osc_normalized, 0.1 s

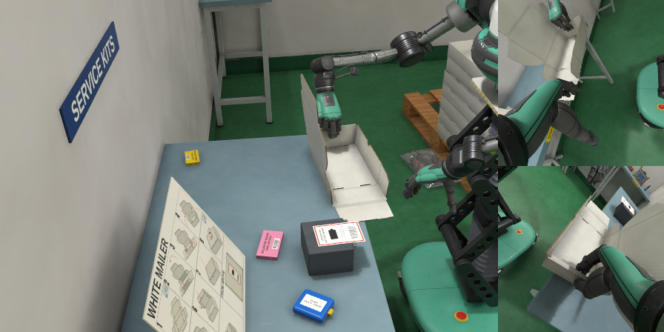R 507 -84 907, 2 -11 -99, -13 99 -11, 5, tips 13 32 123, 23 52 125, 6 53 124, -10 43 56, -22 42 51. L 296 313 921, -3 2 -100, -64 77 3, 96, tips 15 12 123, 21 -105 124, 4 -106 125, -12 -107 122, -28 -105 102. Base. Camera 710 1475 1830, 4 -83 -55, -100 0 -7

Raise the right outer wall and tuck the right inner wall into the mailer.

[-0.001, 0.000, -0.004, 0.054, 0.000, 0.000, 1.00, 0.002, -0.007, 0.001, 0.000, 0.000, 0.000, 0.001, 0.008, 0.006, 0.000, 0.000, 0.000, 0.000, 0.000, 0.000, 0.000, 0.000, 0.000, 0.000, 0.000, 0.000, -1.00, 0.000, 0.000, 0.000, 0.000, 0.000, 0.000, 0.000, 0.000, 0.000, 0.000, 0.000, 0.000, 0.000, 0.000, 0.000, 0.000, 0.000, 0.000]
